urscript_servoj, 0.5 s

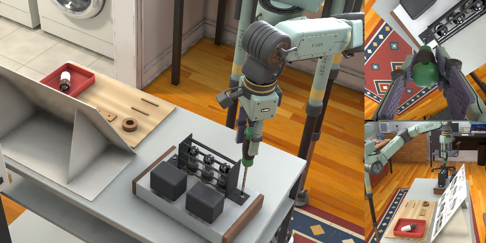R joints -54 121 82 71 63 106 24, 763 121 233, 0 0 -100, -74 -67 0, 31. Torso joints 607. Base. Camera 1631 356 1037, -69 -32 -65, -45 89 4
servoj([-0.9342, 2.1038, 1.4351, 1.2345, 1.0943, 1.8522, 0.4242])
rq_move(189)
set_torso([0.607])
set_base([0.000, 0.000, 0.0000])

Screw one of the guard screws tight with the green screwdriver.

servoj([-0.9308, 2.1035, 1.4396, 1.2228, 1.0966, 1.8546, -0.7266])
rq_move(214)
